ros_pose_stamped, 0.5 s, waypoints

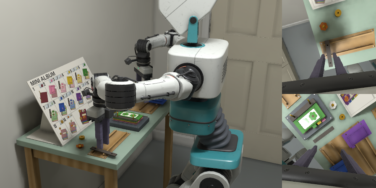R 337 -168 70, 1 0 -100, 65 -76 0, 90. L 351 282 39, 0 0 -100, -19 -98 0, 30. Base. Camera -188 1409 728, 30 -88 -36, -95 -32 0
right_pose: {position: {x: 0.3374, y: -0.1677, z: 0.0705}, orientation: {x: -0.939, y: -0.344, z: -0.006, w: 0.000}}
right_gripper: {position: 0.0904}
left_pose: {position: {x: 0.3507, y: 0.2819, z: 0.0389}, orientation: {x: -0.996, y: 0.094, z: -0.001, w: 0.000}}
left_gripper: {position: 0.0302}
base: {forward: 0.0000, left: 0.0000, turn_left: 0.000}

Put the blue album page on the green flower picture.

right_pose: {position: {x: 0.3225, y: -0.2683, z: 0.0647}, orientation: {x: -0.998, y: -0.070, z: -0.003, w: -0.004}}
left_pose: {position: {x: 0.3508, y: 0.2819, z: 0.0392}, orientation: {x: -0.996, y: 0.094, z: -0.001, w: 0.001}}
base: {forward: -0.0002, left: 0.0000, turn_left: 0.000}
